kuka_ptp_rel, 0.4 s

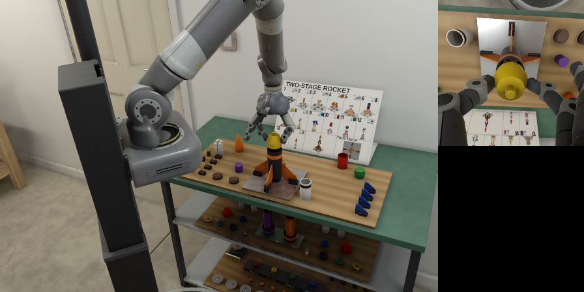R joints 18 43 45 119 -61 45 -81, 494 159 213, 0 1 -100, -65 76 0, 46, tips 0 -36 176, 30 95 176, 0 33 178, -30 105 172. Torso joints 907. Base. Camera -65 -970 912, 26 83 -50, 94 -34 -9

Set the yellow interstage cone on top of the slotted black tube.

PTP_REL {A1 -1.17, A2 1.28, A3 -1.71, A4 0.10, A5 -1.30, A6 -1.74, A7 1.86}
GRIP(30.7)
